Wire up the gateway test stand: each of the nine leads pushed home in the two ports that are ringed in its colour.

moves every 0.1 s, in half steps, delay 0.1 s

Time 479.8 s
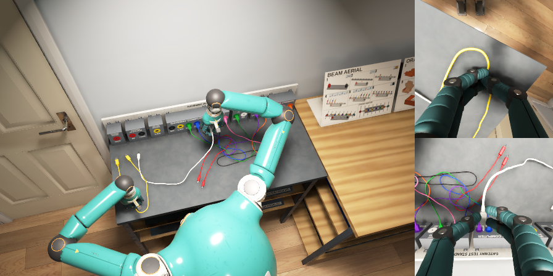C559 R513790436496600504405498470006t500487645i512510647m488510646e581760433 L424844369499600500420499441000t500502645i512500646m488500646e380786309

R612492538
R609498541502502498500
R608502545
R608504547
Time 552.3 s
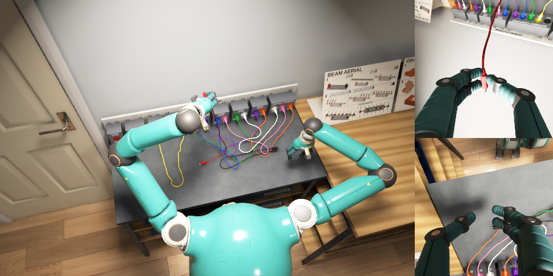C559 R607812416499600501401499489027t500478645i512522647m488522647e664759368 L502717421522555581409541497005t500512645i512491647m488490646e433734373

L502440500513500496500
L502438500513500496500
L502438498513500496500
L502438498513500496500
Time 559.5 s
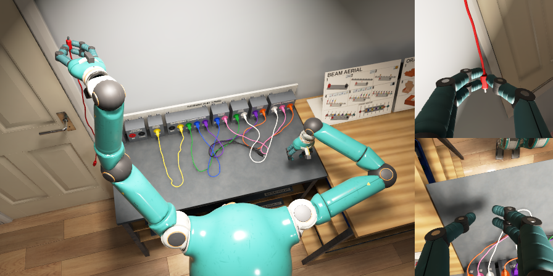C559 R607812416499600501401499489027t500478645i512522647m488522647e664759368 L410653411440514578424460448004t500512645i512490647m488490646e434719354

hold
hold
hold
hold
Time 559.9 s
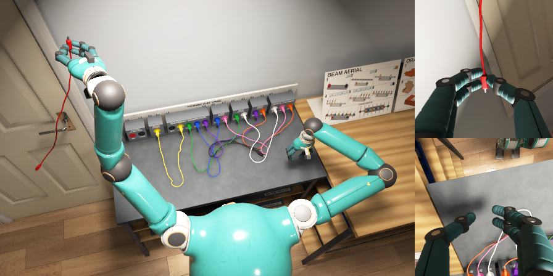C559 R607812416499600501401499489027t500478645i512522647m488522647e664759368 L410653411440514579424460448004t500512645i512490647m488490646e434719354

hold
hold
hold
hold
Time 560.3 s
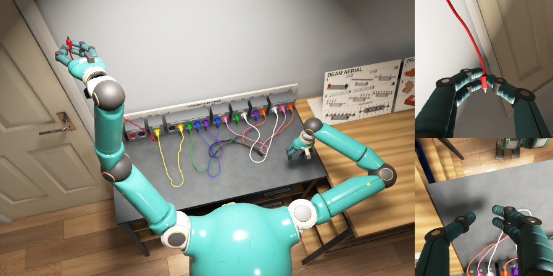C559 R607812416499600501401499489027t500478645i512522647m488522647e664759368 L410653411440514579424460448004t500512645i512490647m488490646e434719354

hold
hold
hold
hold
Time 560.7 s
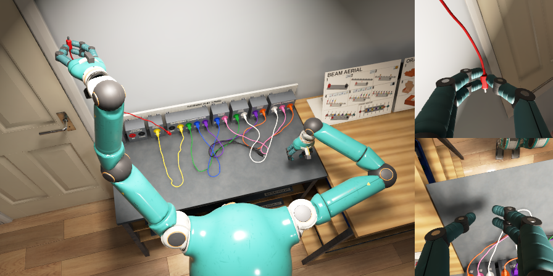C559 R607812416499600501401499489027t500478645i512522647m488522647e664759368 L410653411440514579424460448004t500512645i512490647m488490646e434719354

hold
hold
hold
hold
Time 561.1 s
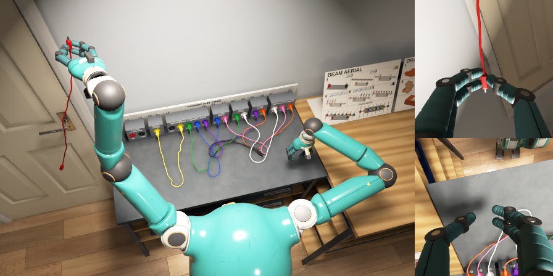C559 R607812416499600501401499489027t500478645i512522647m488522647e664759368 L410653410440514579424460448004t500512645i512490647m488490646e434719354

hold
hold
hold
hold
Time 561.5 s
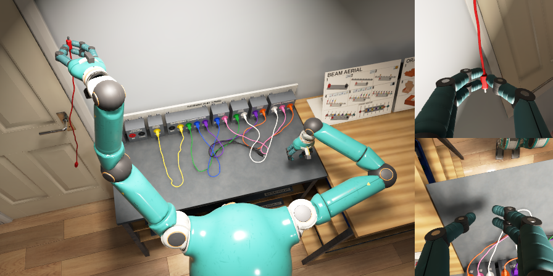C559 R607812416499600501401499489027t500478645i512522647m488522647e664759368 L410653411440514579424460448004t500512645i512490647m488490646e434719354

hold
hold
hold
hold
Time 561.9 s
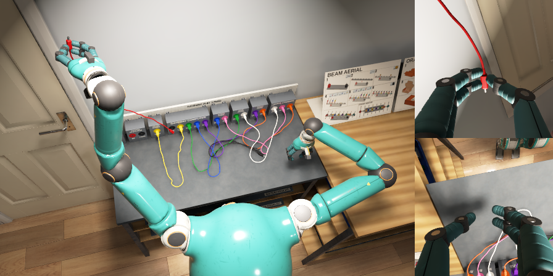C559 R607812416499600501401499489027t500478645i512522647m488522647e664759368 L410653411440514579424460448004t500512645i512490647m488490646e434719354

hold
hold
hold
hold
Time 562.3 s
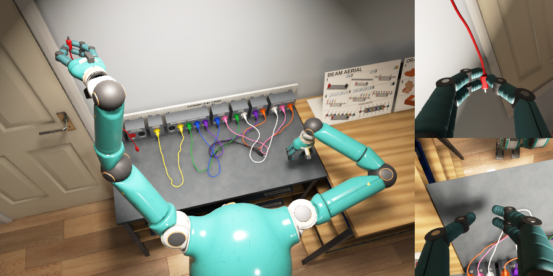C559 R607812416499600501401499489027t500478645i512522647m488522647e664759368 L410653411440514579424460448004t500512645i512490647m488490646e434719354

hold
hold
hold
hold
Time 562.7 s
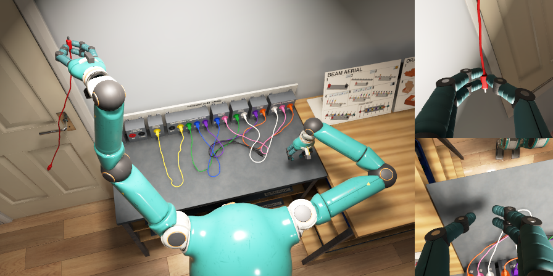C559 R607812416499600501401499489027t500478645i512522647m488522647e664759368 L410653410440514579424460448004t500512645i512490647m488490646e434719354

hold
hold
hold
hold
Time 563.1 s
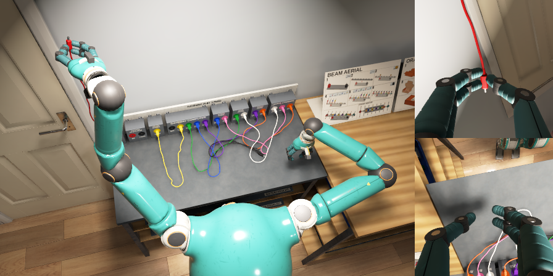C559 R607812416499600501401499489027t500478645i512522647m488522647e664759368 L410653411440514579424460448004t500512645i512490647m488490646e434719354

hold
hold
hold
hold
